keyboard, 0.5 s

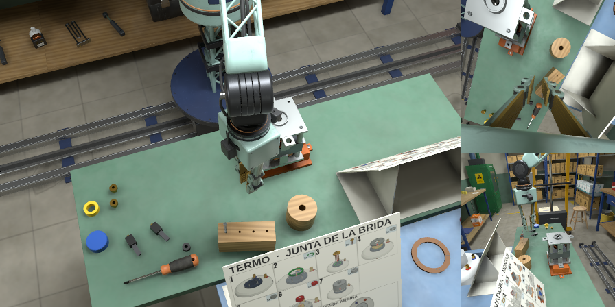R 13 1070 597, 0 100 1, 53 0 -85, 23. Base. Camera 1286, -2 85 53, 100 3 0

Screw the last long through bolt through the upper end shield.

> a31 f14 s37 q20
